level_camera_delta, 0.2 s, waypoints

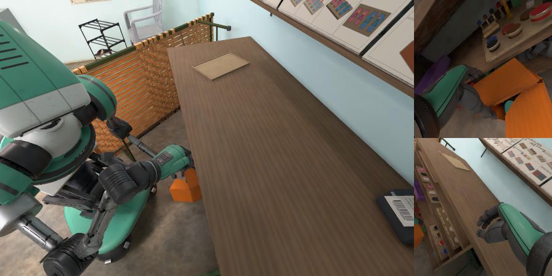R -99 476 313, 22 94 26, 58 -35 74, 6, tips 15 36 125, 24 57 125, 6 57 125, -10 41 66, -21 39 60. L -167 1138 685, 16 99 6, -92 17 -36, 96, tips 15 12 123, 22 -106 124, 4 -106 125, -12 -107 121, -28 -104 102. Base. Camera 1369, -3 75 66, 100 4 0

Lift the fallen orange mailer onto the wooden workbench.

R500500500500500500499t500500500i501499500m500500500l499500500 L501514500500500500500t500500500i500499500m500500500r500499500l500500500 B500500500
